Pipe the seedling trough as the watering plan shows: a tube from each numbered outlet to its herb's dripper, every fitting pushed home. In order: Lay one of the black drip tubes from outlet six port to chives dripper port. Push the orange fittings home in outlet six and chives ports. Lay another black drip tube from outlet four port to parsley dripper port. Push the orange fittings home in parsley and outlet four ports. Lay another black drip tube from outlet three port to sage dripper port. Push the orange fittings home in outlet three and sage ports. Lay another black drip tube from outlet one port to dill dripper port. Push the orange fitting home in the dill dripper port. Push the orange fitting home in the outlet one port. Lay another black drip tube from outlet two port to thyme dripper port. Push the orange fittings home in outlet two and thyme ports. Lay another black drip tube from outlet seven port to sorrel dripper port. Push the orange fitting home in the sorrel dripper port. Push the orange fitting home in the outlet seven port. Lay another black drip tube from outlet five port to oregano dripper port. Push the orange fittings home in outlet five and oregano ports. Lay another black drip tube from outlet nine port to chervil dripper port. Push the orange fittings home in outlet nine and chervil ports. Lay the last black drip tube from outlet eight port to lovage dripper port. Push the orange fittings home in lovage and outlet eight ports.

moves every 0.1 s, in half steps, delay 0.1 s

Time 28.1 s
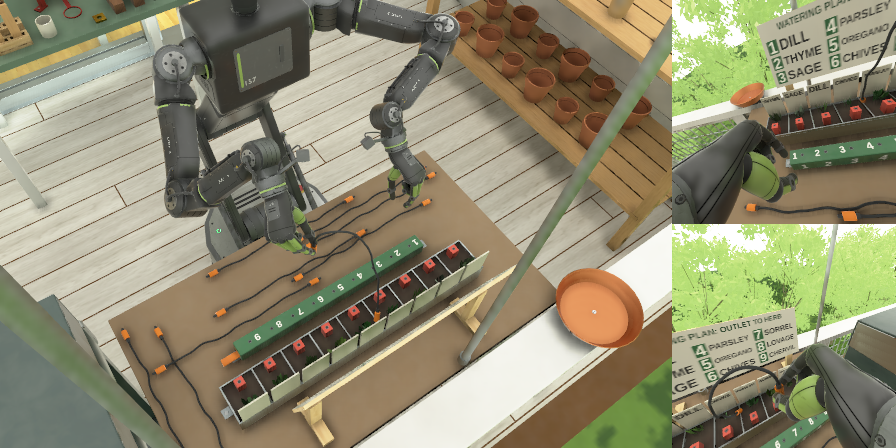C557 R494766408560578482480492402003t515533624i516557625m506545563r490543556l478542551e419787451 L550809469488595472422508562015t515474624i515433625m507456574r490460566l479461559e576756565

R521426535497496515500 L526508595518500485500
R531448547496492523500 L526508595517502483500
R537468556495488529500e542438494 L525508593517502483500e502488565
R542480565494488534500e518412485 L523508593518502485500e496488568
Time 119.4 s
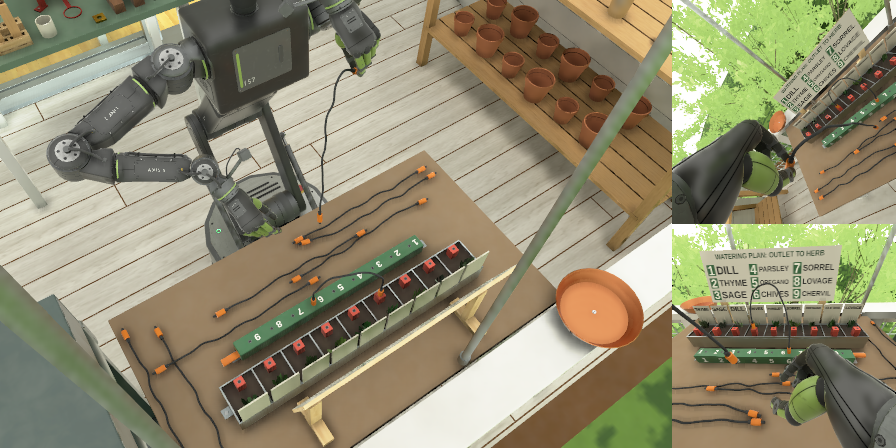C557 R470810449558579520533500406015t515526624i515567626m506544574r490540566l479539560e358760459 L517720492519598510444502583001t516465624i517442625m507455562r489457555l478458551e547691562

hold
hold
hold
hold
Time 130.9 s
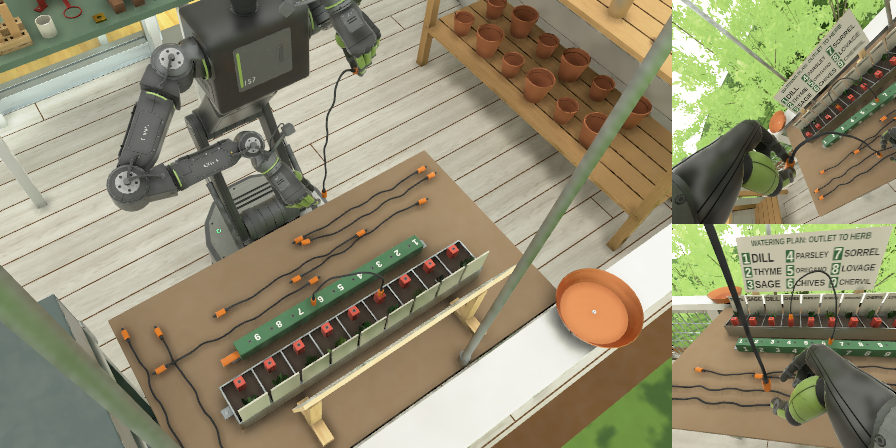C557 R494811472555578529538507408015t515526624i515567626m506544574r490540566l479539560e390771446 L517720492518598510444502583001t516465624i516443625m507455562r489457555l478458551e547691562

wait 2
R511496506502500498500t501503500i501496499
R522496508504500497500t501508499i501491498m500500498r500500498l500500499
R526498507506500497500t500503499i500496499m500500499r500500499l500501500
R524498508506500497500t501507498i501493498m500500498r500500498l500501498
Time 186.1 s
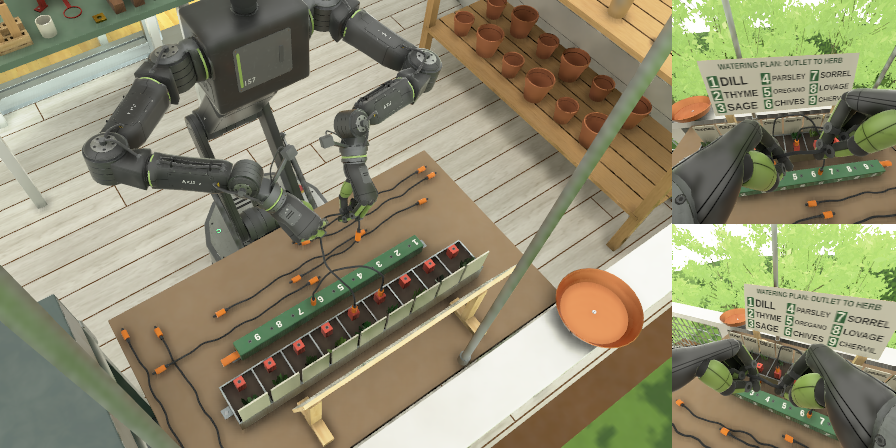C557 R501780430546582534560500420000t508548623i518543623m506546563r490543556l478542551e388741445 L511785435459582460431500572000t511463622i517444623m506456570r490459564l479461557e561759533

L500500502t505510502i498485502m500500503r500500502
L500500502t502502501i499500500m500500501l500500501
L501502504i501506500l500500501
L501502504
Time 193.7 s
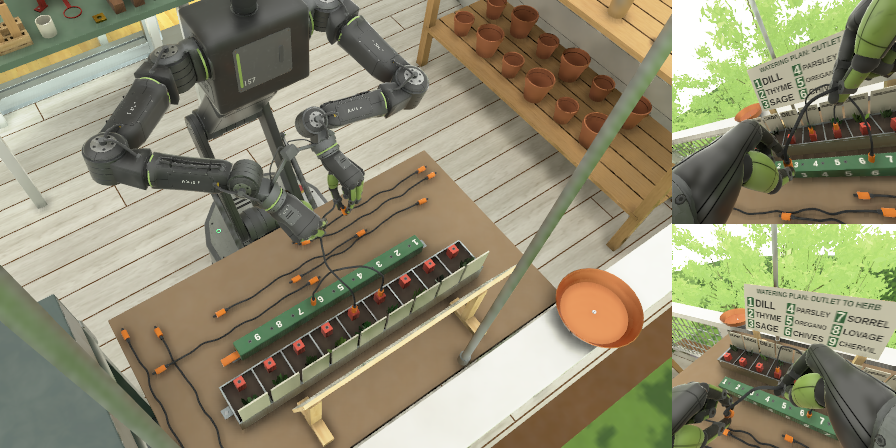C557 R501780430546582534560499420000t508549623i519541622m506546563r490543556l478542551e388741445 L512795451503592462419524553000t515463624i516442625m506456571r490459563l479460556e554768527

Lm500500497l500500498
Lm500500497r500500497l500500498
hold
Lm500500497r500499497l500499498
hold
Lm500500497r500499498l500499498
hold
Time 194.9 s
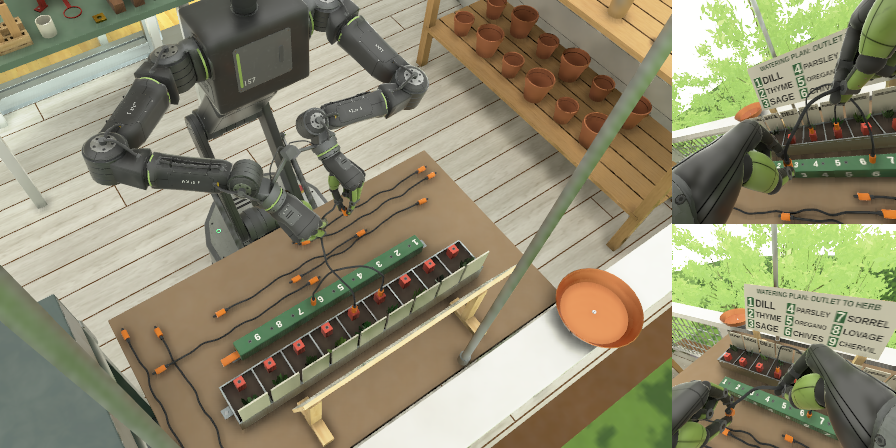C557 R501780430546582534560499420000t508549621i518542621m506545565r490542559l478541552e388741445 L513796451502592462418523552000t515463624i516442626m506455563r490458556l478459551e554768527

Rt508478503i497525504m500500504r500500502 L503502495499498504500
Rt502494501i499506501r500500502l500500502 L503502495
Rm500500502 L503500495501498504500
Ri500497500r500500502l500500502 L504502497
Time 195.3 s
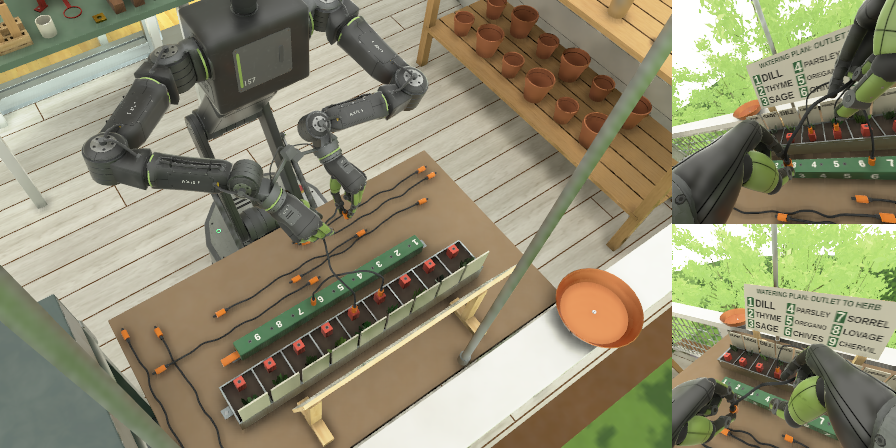C557 R501780430546582534560500420018t515524624i515570626m507545572r490541564l478540557e388741445 L513797449500593462417521551000t515463624i516442626m506455562r490458556l478459551e553769527

Rm500500502r500499501l500500502 L504502497499498504500
R498494502r500499501 L503502495
R496488499m500499501l501500501 L503500495501498504500
R486478492m500499501 L504510489501498506500
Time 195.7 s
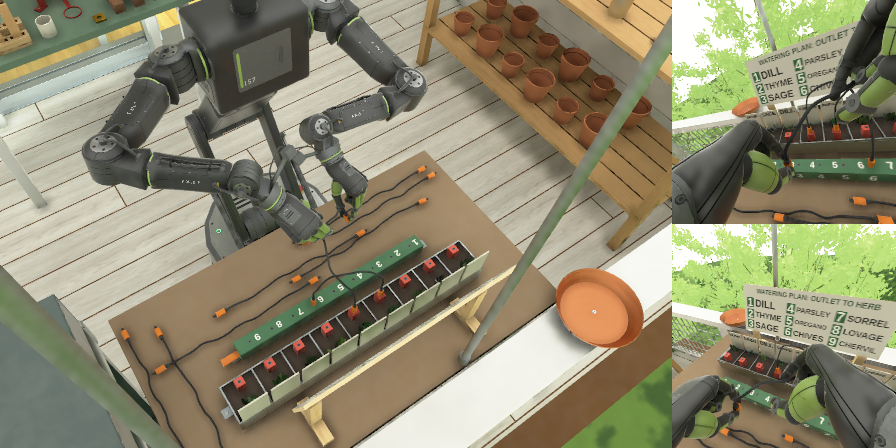C557 R501779430546582534560500420016t515526625i515568625m507544573r490540566l478540559e387741445 L514798447498592462415519550000t515463624i516442626m506455562r490458556l478459551e553770527

R470466483 L506528477499496508500e493510497
R458464479 L508540466498494511500
R448470481500504500500e462494513 L508542464500494512500
R436488495502510500500e443496523 L506540464500494512500
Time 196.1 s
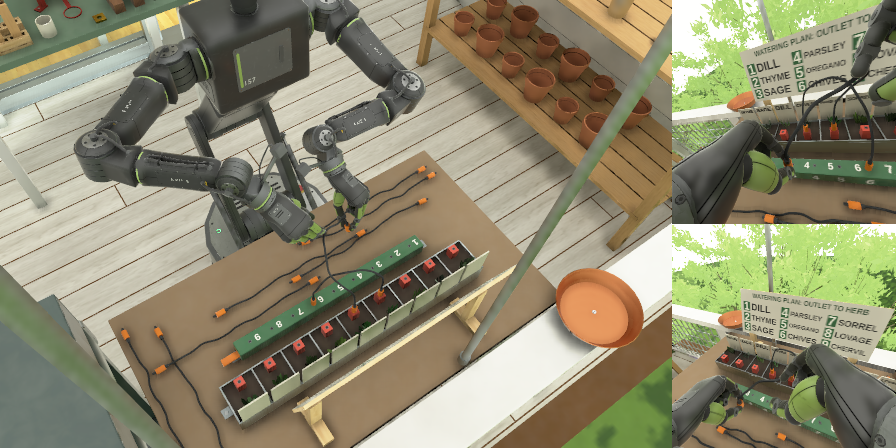C557 R494773425547582534559500419015t515526625i515568625m507543574r490540566l479540559e380740447 L515805441493592462413512547000t515463624i516442626m506455562r490458556l478459551e551773526

R421514514502518500500 L506540464498494513500
R414536528502524498500 L508544466500494510500
R415542534500524498500 L508540468500494510500
R427558536502524500500 L509542472500496510500
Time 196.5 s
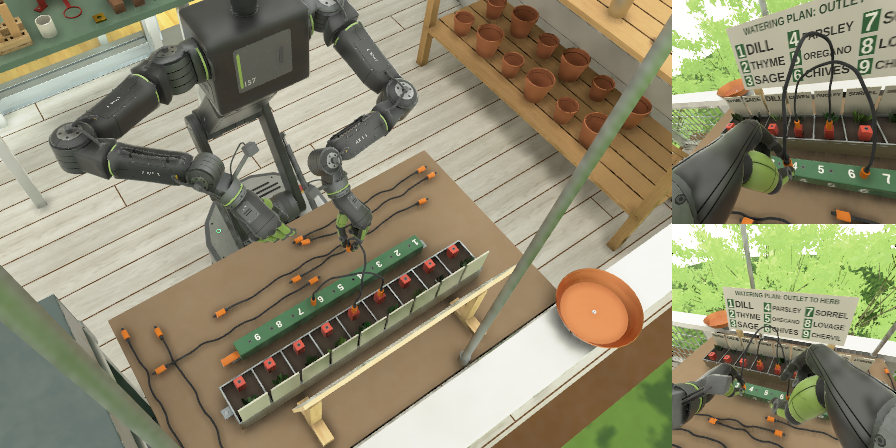C557 R479776427552581528549500413015t515526625i515568625m507543574r490540566l479540559e367742453 L516813433487592462410505544000t515463624i516442626m506455562r490458556l478459551e547777524

R449574534502524500500 L510538478499498506500e485510495
R469588532502524498500 L511536484498498502500e487508494
R485594531502524498500 L510532486e487510496
R491598530502524500500 L510534488e487510496
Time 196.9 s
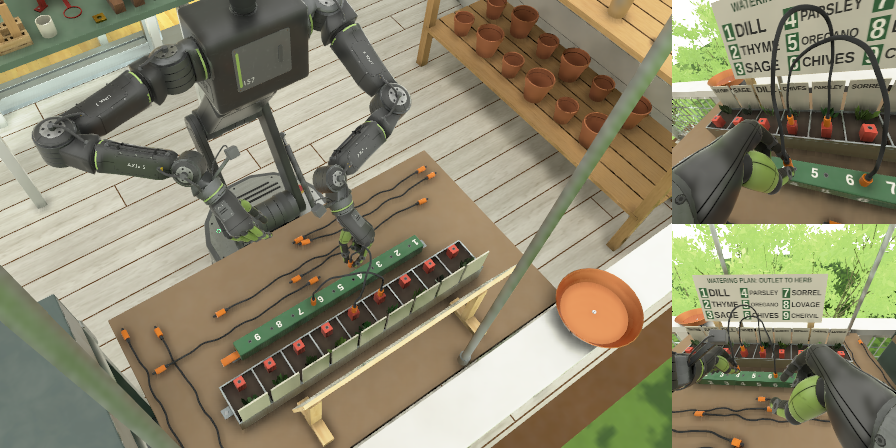C557 R466795434558580518529500404015t515526625i515568625m507543574r490540566l479540559e355750461 L518823427483591462409500541000t515463624i516442626m506455562r490458556l478459551e543781523

R493596530500522500500 L510534490t508461479
R496572523500516498500 L507526495
R498530513500508498500
L500498502
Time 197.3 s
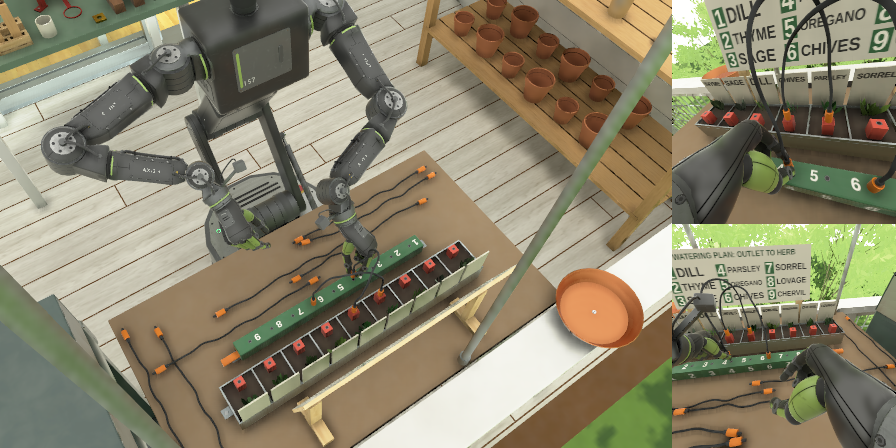C557 R465812439561579510516500401015t515526625i515568625m507543574r490540566l479540559e358755459 L519829424483591462409500541000t516463624i516442625m506455562r490458556l478459551e541782522

R500496502 Lt504461478
hold
Lt501462479
hold
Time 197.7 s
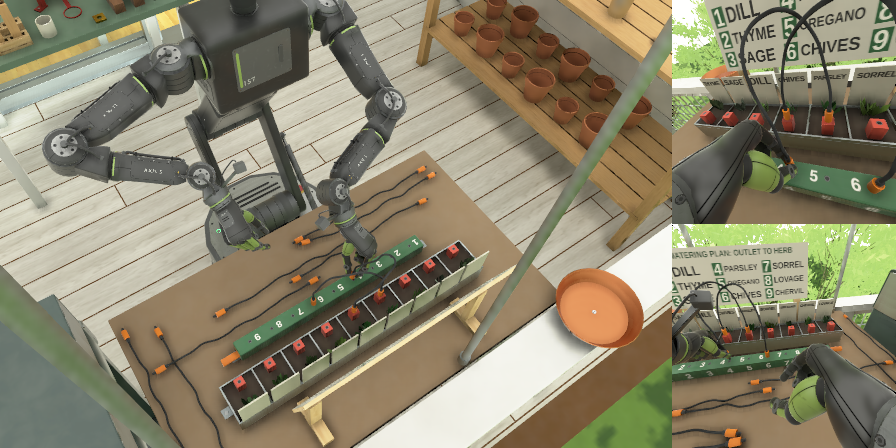C557 R465812439561579509515500401015t515526625i515568625m507543574r490540566l479540559e358755459 L519829424483591462409500541000t520463624i516442625m506455562r490458556l478459551e541782522

hold
L499502506494500491500t500462479i509539476
L500506510491500483500
L500508510492500487500
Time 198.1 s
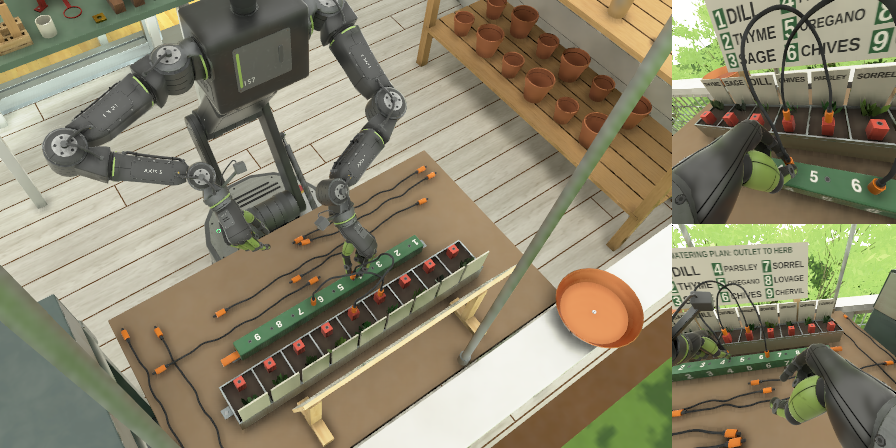C557 R465812439561579510515500401015t515526625i515568625m507543574r490540566l479540559e358755459 L519830424486591460409504541000t520463624i516442625m506455562r490458556l478459551e541783522

L501506504
L500504502500500498500
L500504502t499462479i509540475
hold
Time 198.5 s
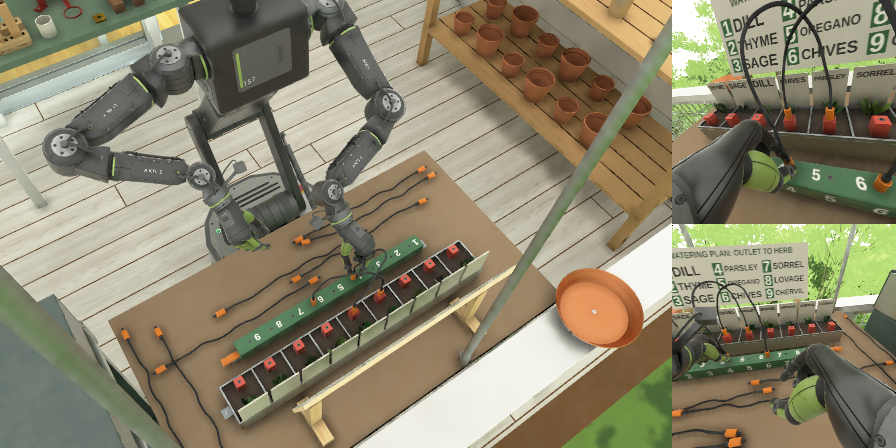C557 R465812439561579510515500401015t515526625i515568625m507543574r490540566l479540559e358755459 L520832425491590457409511541000t519463624i516442626m506455562r490458556l478459551e541785523

hold
hold
hold
L498504502
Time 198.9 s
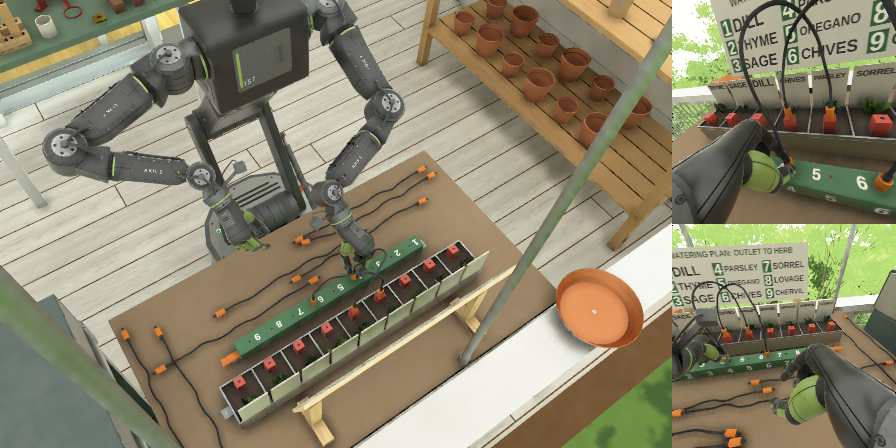C557 R465812439561579510515500401015t515526625i515568625m507543574r490540566l479540559e358755459 L520832425491590457409511541000t519463624i516442626m506455562r490458556l478459551e541785523

L498506502
Lt499463479
hold
hold
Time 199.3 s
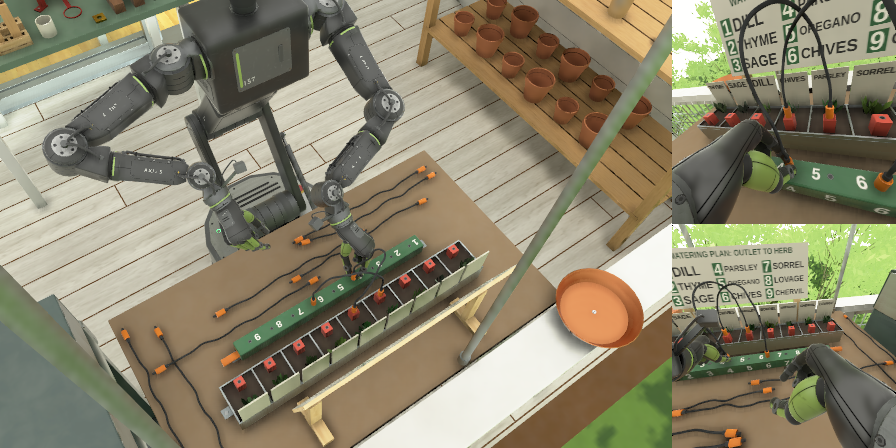C557 R465812439561579509515500401015t515526625i515568625m507543574r490540566l479540559e358755459 L520832425491590457409511541000t519463624i516442626m506455562r490458556l478459551e540785523

L501508504
L501510504
L501512504t499463480
L499512504
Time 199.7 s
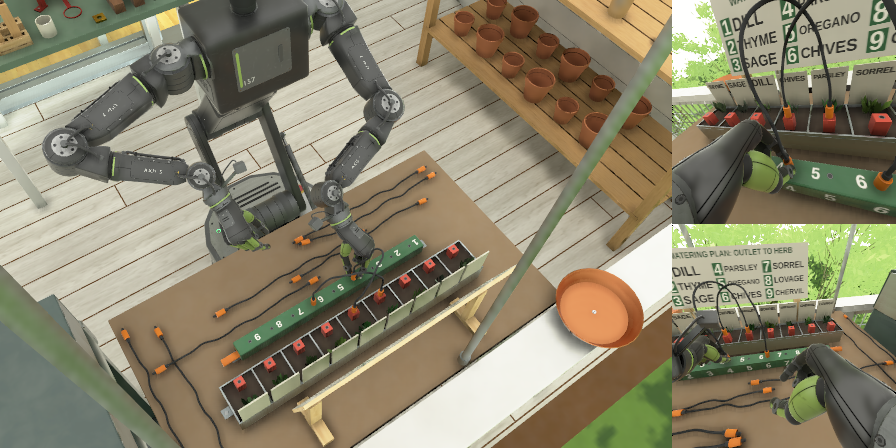C557 R465812439561579510515500401015t515526625i515568625m507543574r490540566l479540559e358755459 L520833425491590457409511541000t518462624i516441626m506455562r490458556l478459551e540785523

L499512504
L501512504
hold
hold
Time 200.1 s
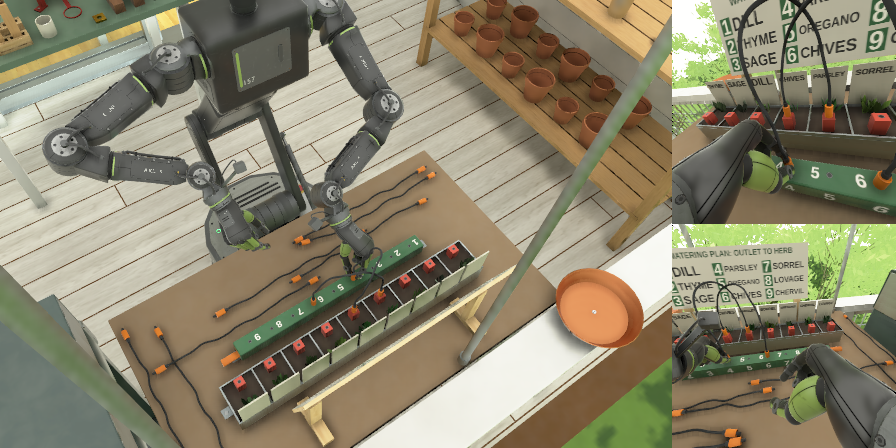C557 R465812439561579509515500401015t515526625i515568625m507543574r490540566l479540559e358755459 L519833425491589456409511541000t516462624i516441626m506455562r490458556l478459551e540785523

hold
hold
L501522506
L501532506
L501532506t505462478i509540476
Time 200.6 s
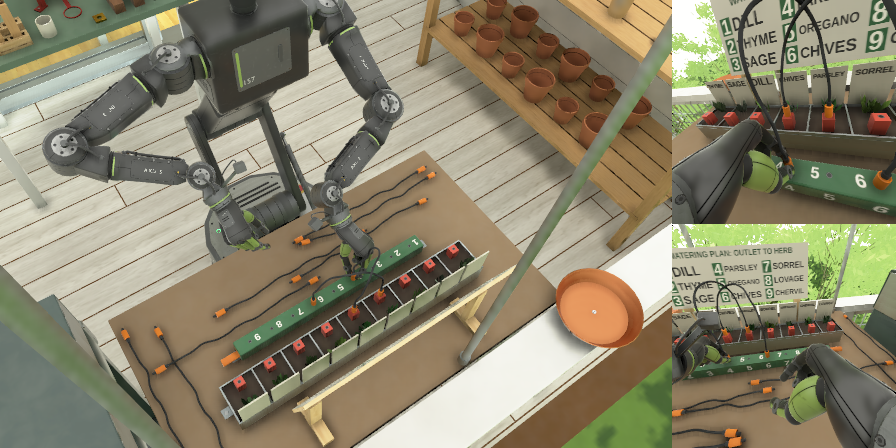C557 R465812439561579509515500401015t515526625i515568625m507543574r490540566l479540559e358755459 L519834425491589456409511541000t516462624i516441626m506455562r490458556l478459551e539786523

hold
hold
hold
hold
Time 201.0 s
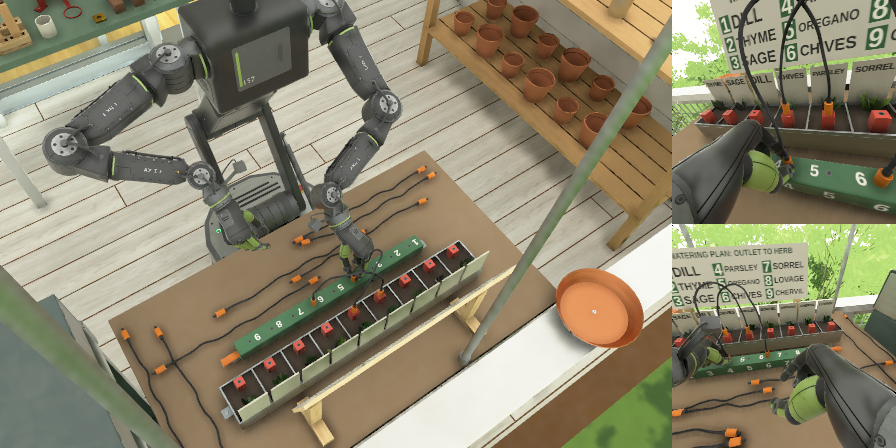C557 R465812439561579509515500401015t515526625i515568625m507543574r490540566l479540559e358755459 L519835425491589456410512541000t517460623i515439626m506455562r490458556l478459551e539786523

hold
L501512504502500500500t502470485i507535482
L498502502500500500500t500488496i502515496
L498502502500500500500t500501500i500499500
Lt501502500i500497500
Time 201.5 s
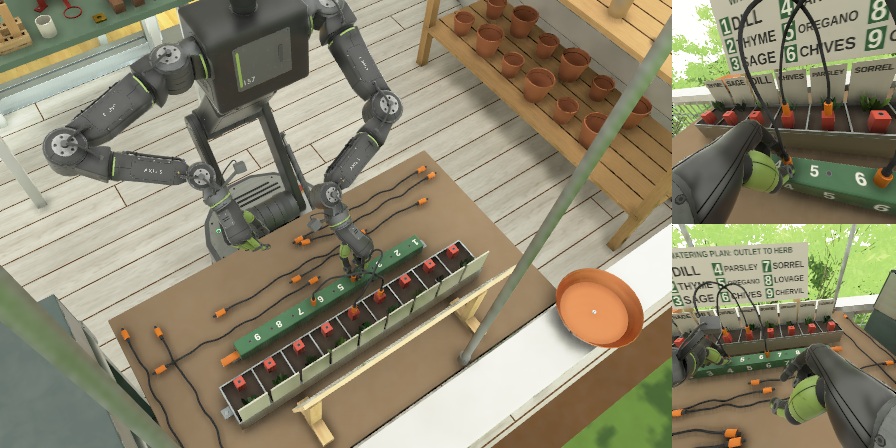C557 R465812439561579510515500401015t515526625i515568625m507543574r490540566l479540559e358755459 L519834425492589455410512541000t517462624i515438626m506455562r490458556l478459551e539787523

Lt501504499i500495499
L501500504t499511500i500493499m500500502r500502503l500501503
L504492513t498511501m500501507r500502506
L509482527i500498500m500501506r500502506l501502504e525490512
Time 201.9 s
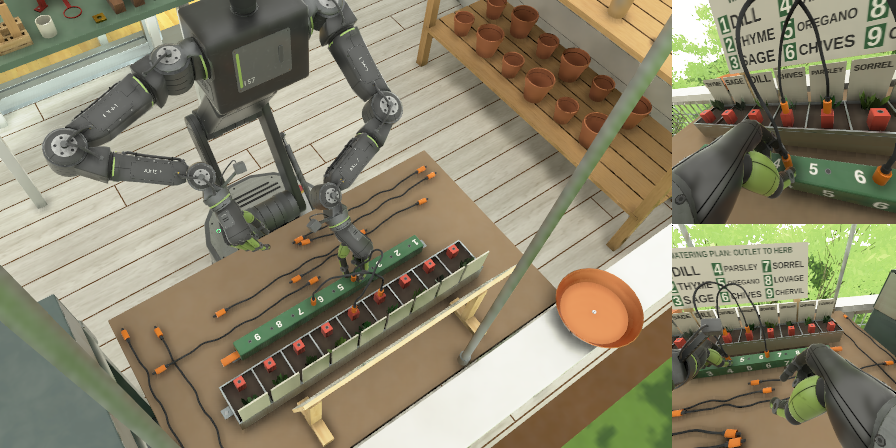C557 R465812439561579510515500401015t515526625i515568625m507543574r490540566l479540559e358755459 L519835426492589456410512541012t517470623i515431625m506455565r490459559l478459553e540787524

R503498506498500502500 L502456546500500500500i500502500m500500506r500500503l501501504
R505498507497500505500 L493432560m500500505r500500502l500500503
R505498507497498507500 L480424567502500500500t499500500m500501505r500500502l500500503
R505498507497498507500 L471424566504500499500e526474509
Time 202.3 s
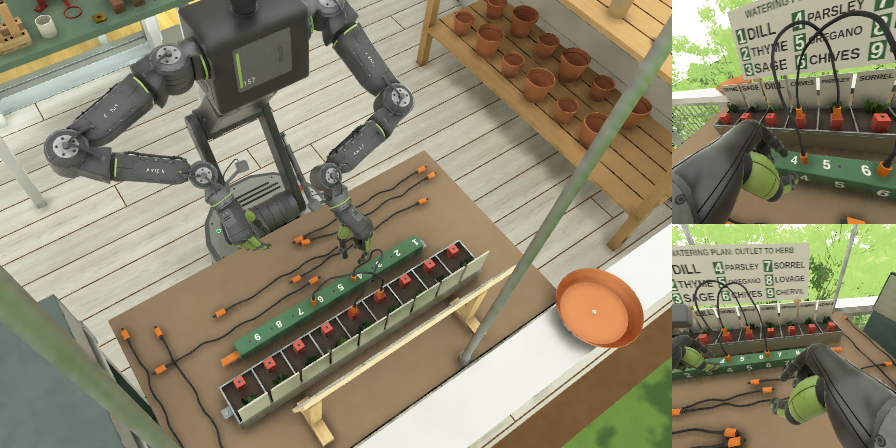C557 R465812439559580509515499401015t515526625i515568625m507543574r490540566l479540559e359755459 L519825436492589456410512541015t516474624i515432625m506456571r490460563l478460557e547784528

R503500506498498509500 L466422567504502497500m500500502r500500502e521472504
R505502507496498509500 L466424567504502497500r500500502l501500501e514474499
R505502507496498509500 L465424565e507476495
R505500507498498509500 L468424567504500499500e504476491
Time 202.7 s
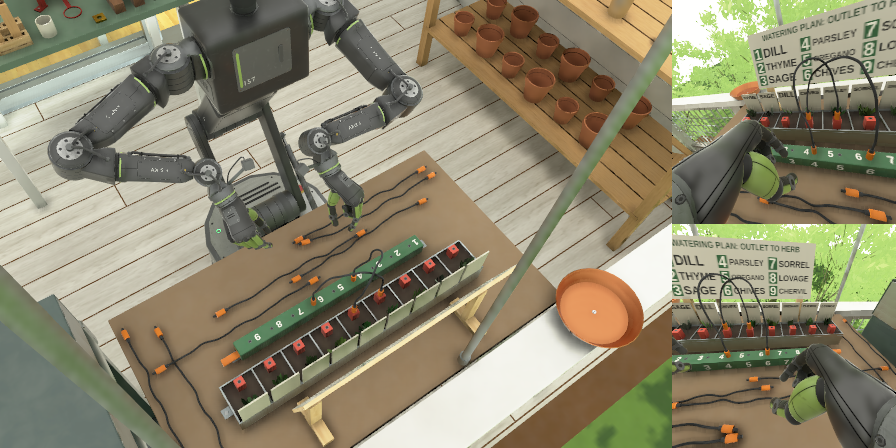C557 R466813440553584508517498402015t515526625i515568625m507543574r490540566l479540559e362755456 L510807452493590458410513542014t515474624i515432625m507456574r490460566l479461559e552778529

R507500507498498509500 L473426572e507472493
R508500509496498511500 L485434574506502497500e517448495
R513504514491498518500 L516456574513504492500e536418510
R520508519489494526500 L546480573522506486500e552406531
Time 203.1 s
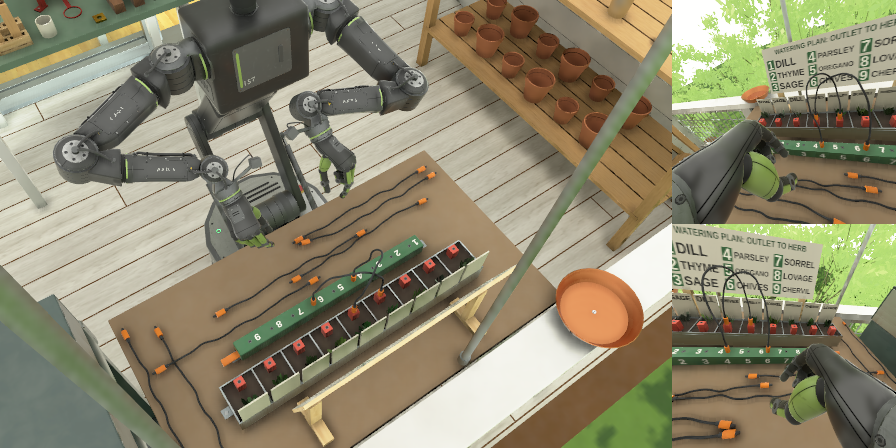C557 R467814442545589505519496402015t515526625i515568625m507543574r490540566l479540559e367755453 L509794468496593462411514544014t515474624i515432625m507456574r490460566l479461559e557766530

R524506520487492531500 L566496569525508483500e556408549
R522506520487494531500 L573506568523508484500e552414560
R520508521487494531500 L576508570523508484500e543414569
R520506521489494528500e579490475 L573508568523508484500e535420571
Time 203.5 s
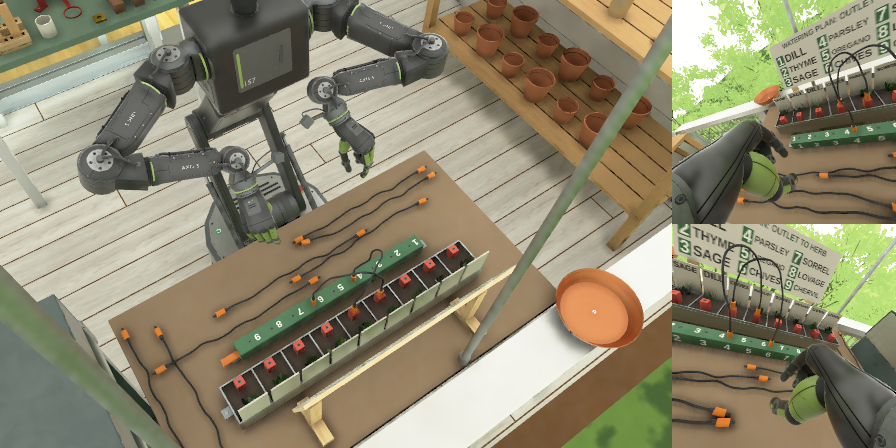C557 R472816445523597498526492404015t515526625i515568625m507543574r490540566l479540559e383754446 L525795483507597479416517552014t515474624i515432625m507456574r490460566l479461559e568747542

R518510521489494528500e582490481 L573510568524508485500e530452576
R520508519487494529500 L573510566524508485500e531480580
R520510521487494531500 L573518566523506484500e526496577
R520510521489494530500 L570520562523506482500e518500568
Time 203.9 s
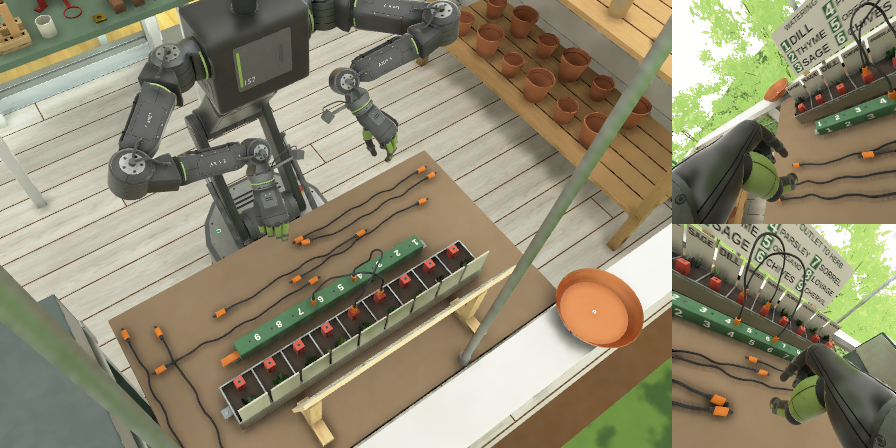C557 R475819449501599490533490406015t515526625i515568625m507543574r490540566l479540559e401752442 L542799498518598495421517559014t515474624i515432625m507456574r490460566l479461559e575740560

R520512521487494531500 L556526549525508481500e510502541
R520512521488492533500 L539532534527510481500
R520512521488492533500 L526536522529510479500
R520514521488494533500 L522540518529508479500
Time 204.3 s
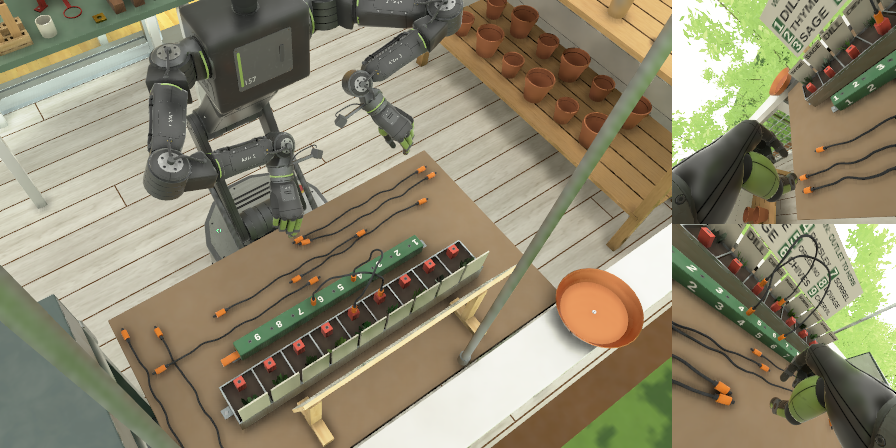C557 R478822453481596482539490409015t515526625i515568625m507543574r490540566l479540559e416752442 L552805506530595511427516567014t515474624i515432625m507456574r490460566l479461559e576741565

R518514521488494533500 L519542517527508479500
R518512523488492533500e586494527 L519544517527508481500
R520512523486492533500e592484534 L517546517527510481500
R520512521485492531500e586492539 L519546517527510479500
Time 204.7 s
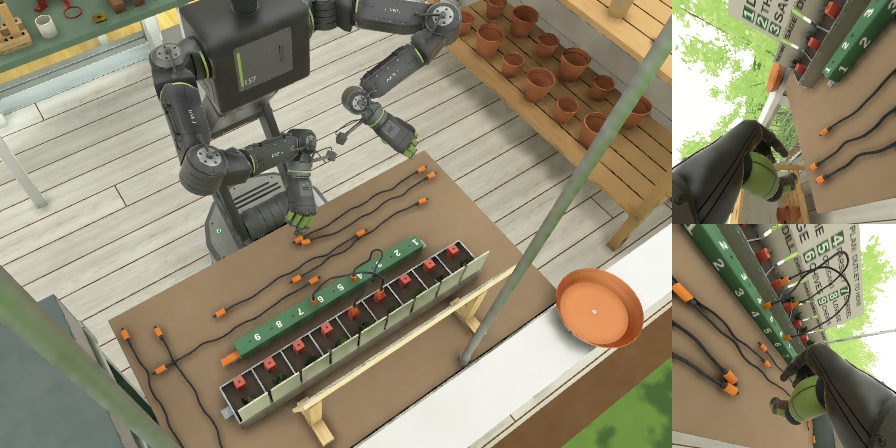C557 R483825457456584469547492412015t515526625i515568625m507543574r490540566l479540559e440751448 L558815511548583529435511575014t515474624i515432625m507456574r490460566l479461559e575745558

R518514521488494533500 L520548519527508479500
R518514519488494533500 L517544517527508481500
R515518518487492531500e556532541 L515546516527510481500
R513524516489492528500e541546535 L515550514525508481500
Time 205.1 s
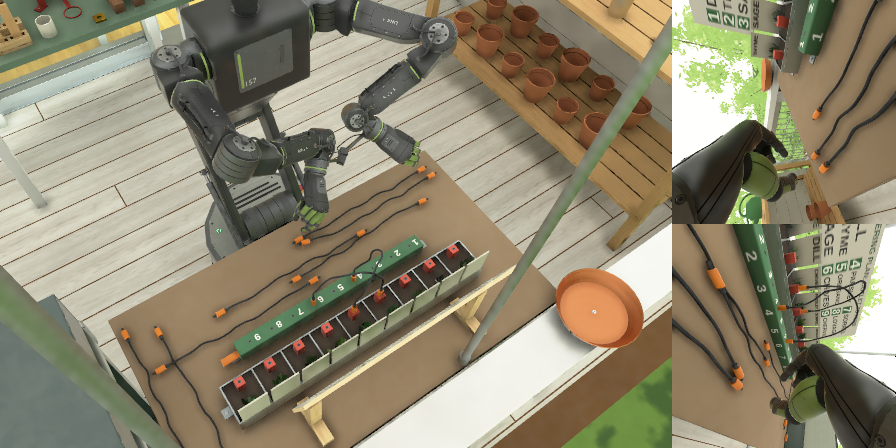C557 R486828461439568459553497415015t515526625i515568625m507543574r490540566l479540559e454755457 L564826515562567541441504581014t515474624i515432625m507456574r490460566l479461559e572751550

R508538511493496518500e523552524 L508556509514506489500
R501550506e504558513 L501556506
R499532504 L499532504
L498508500
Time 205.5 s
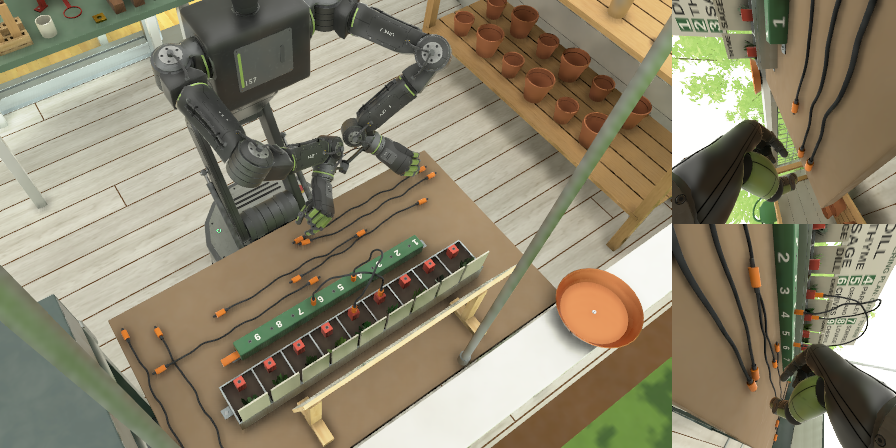C557 R488836462434561456555499416015t515526625i515568625m507543574r490540566l479540559e457764460 L565836516566561544444501583014t515474624i515432625m507456574r490460566l479461559e570757547

R498500500
hold
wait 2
R496498499 L496496501
L494496499
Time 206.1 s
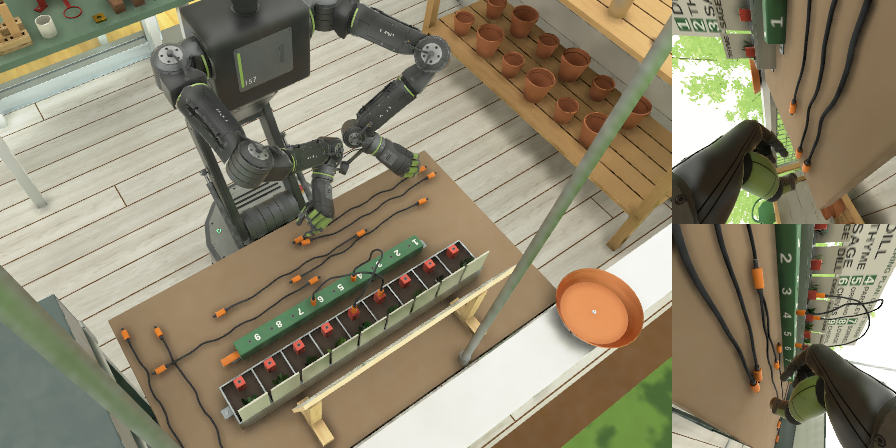C557 R488836462435562456555498417015t515526625i515568625m507543574r490540566l479540559e457766461 L565836516566561544444502583014t515474624i515432625m507456574r490460566l479461559e570758546

R496498499
hold
hold
hold
B500503500
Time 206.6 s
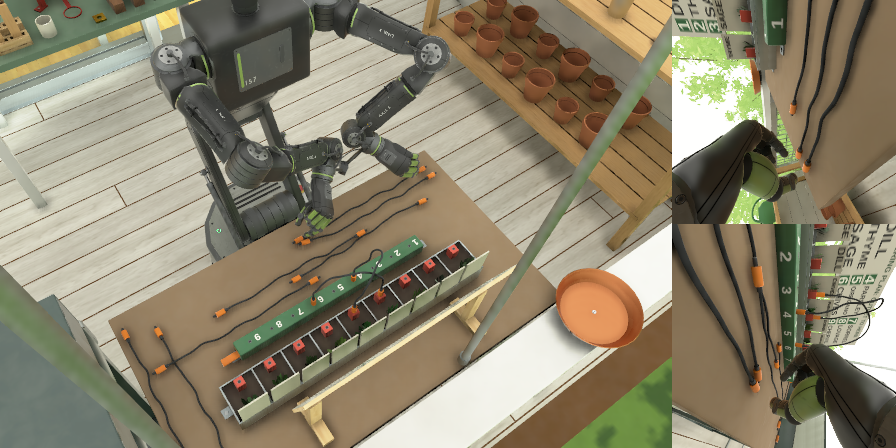C557 R487836462435562456555498417015t515526625i515568625m507543574r490540566l479540559e457766460 L565836516566561544444502583014t515474624i515432625m507456574r490460566l479461559e570758546

B500513499
B499523498
B499526498
R505498507 B499519499
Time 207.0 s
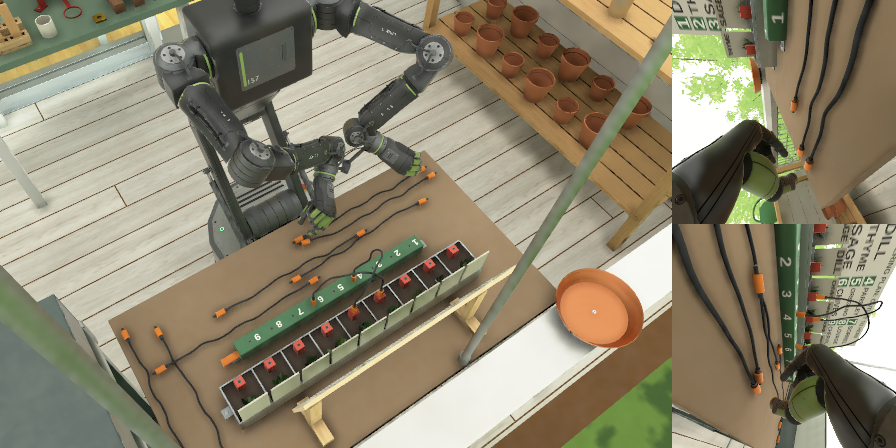C557 R492837465435562456555498416015t515526625i515568625m507543574r490540566l479540559e463766465 L570836519566561543444502583014t515474624i515432625m507456574r490460566l479461559e576758550

hold
hold
hold
hold
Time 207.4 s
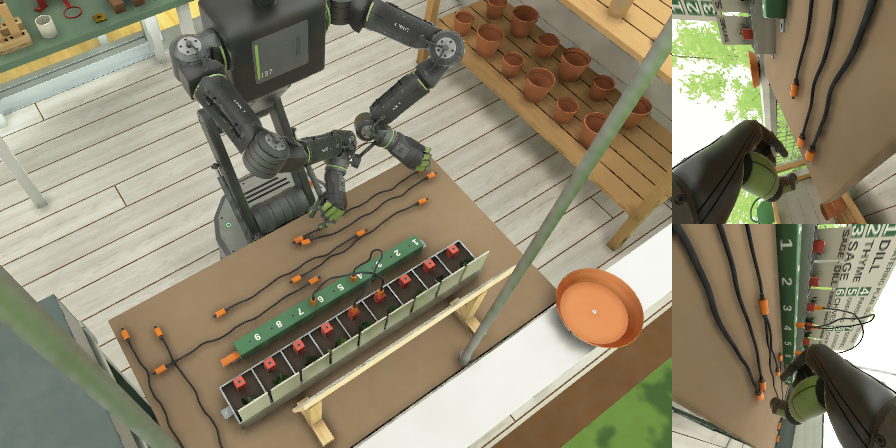C557 R496837468434561456555498416015t515526625i515568625m507543574r490540566l479540559e464766466 L574837522566562543444502583014t515474624i515432625m507456574r490460566l479461559e578758551

hold
hold
hold
hold
